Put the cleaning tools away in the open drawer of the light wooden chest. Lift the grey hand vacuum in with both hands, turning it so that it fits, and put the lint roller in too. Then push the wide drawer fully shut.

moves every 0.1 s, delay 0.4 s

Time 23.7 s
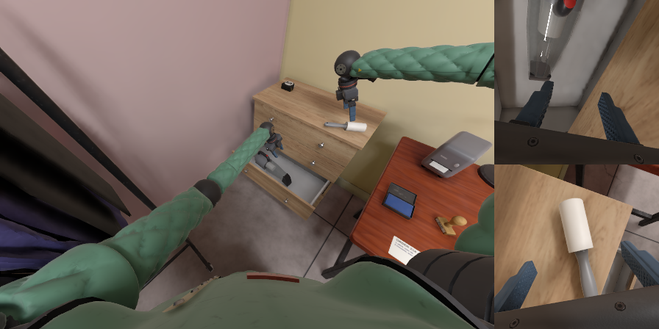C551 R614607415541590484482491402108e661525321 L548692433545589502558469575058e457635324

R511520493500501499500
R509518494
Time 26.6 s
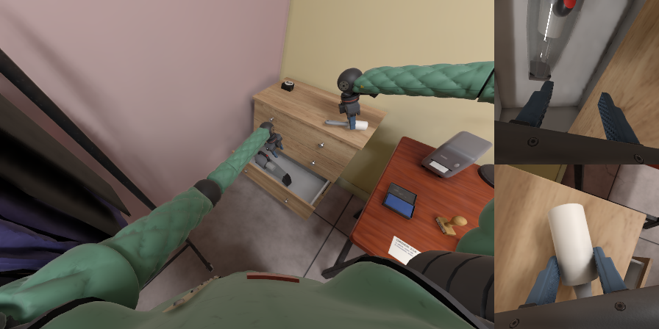C551 R621619410541590485482492402042e665530317 L548692433545589502558469575058e457635324

R455516470500497500500 L499499499
R459528475500497500500e484506522
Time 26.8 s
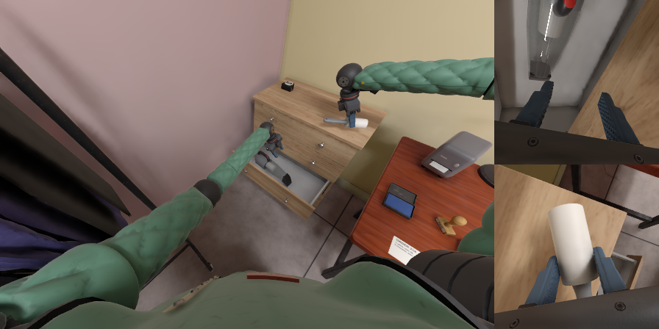C551 R615614405541590485483492402042e666529316 L548692433545589502558469575058e457635324

R464537482
R471546489499498500500
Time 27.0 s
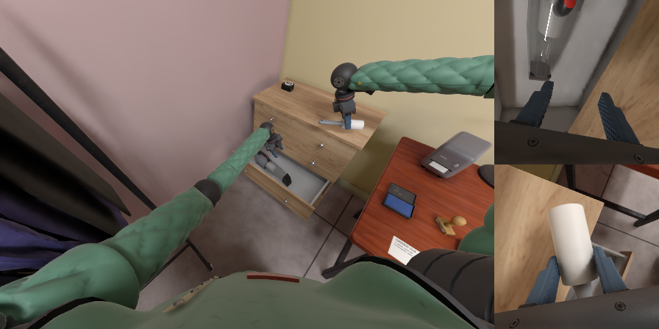C551 R606612399541590486486492401042e665527316 L548692433545589502558469575058e457635324

R477552495
R483554500e478522528 L500498499
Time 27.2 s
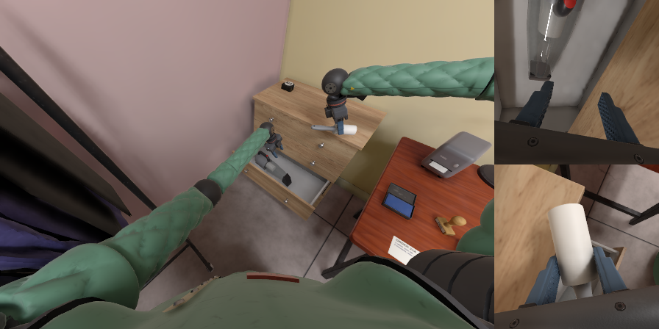C551 R597615392542590487488492401042e664528319 L548693433545589502558469575058e457635324

R487554503501499501500e478522526
R490554506e477525525
